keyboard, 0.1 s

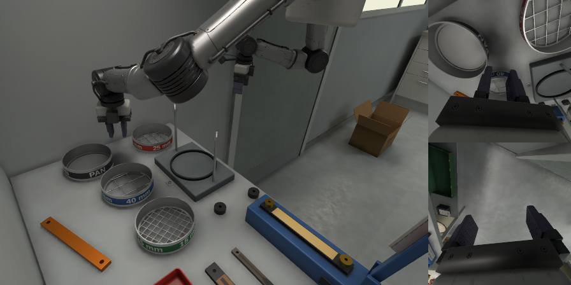R 139 426 1060, 0 100 0, 33 0 95, 94. L -289 467 722, 0 100 -1, 98 0 18, 30. Base. Camera 593, 3 56 83, 100 -6 0

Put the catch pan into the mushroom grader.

L> a7 f11 s10 e3
